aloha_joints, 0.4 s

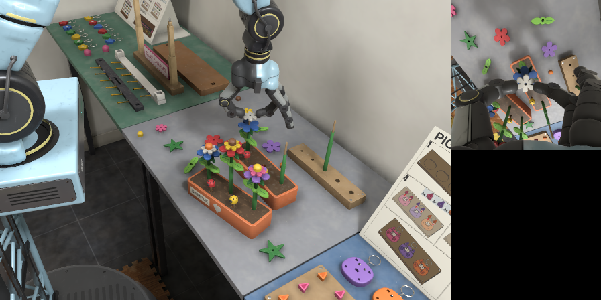R joints -15 27 -3 123 15 30 11, 583 142 164, 0 11 -99, 98 -20 -2, 26, tips 0 -26 158, 30 100 173, 0 23 160, -30 100 174. Torso joints 497. Camera 276 -736 794, 21 75 -63, 97 -25 2
[-0.260, 0.463, -0.057, 2.142, 0.260, 0.529, 0.184, 0.17, 0.000, -0.026, 0.158, 0.030, 0.100, 0.173, 0.000, 0.023, 0.160, -0.030, 0.100, 0.174, 0.497]

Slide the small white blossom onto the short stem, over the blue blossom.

[-0.257, 0.478, -0.051, 2.143, 0.266, 0.512, 0.179, 0.07, 0.000, -0.023, 0.156, 0.030, 0.101, 0.173, 0.000, 0.018, 0.158, -0.030, 0.100, 0.174, 0.497]
